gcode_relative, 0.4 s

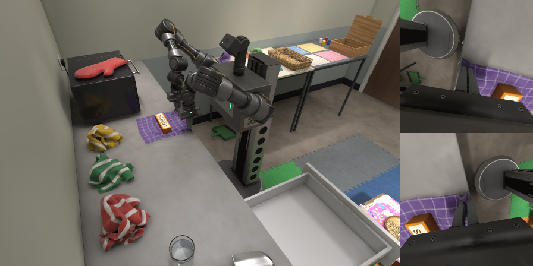R 362 -161 938, 0 0 -100, -100 0 0, 6. L 368 34 937, 1 0 -100, 100 0 1, 2. Camera 766 1016 1739, -33 -70 -63, -90 43 0

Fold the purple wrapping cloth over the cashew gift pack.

T1 G91 G1 X-8.1 Y-0.3 Z22.5 A-0.1 B1.9 C0.0 S4.9
T2 G91 G1 X-14.8 Y-0.2 Z19.9 A-0.4 B1.7 C0.0 S2.8
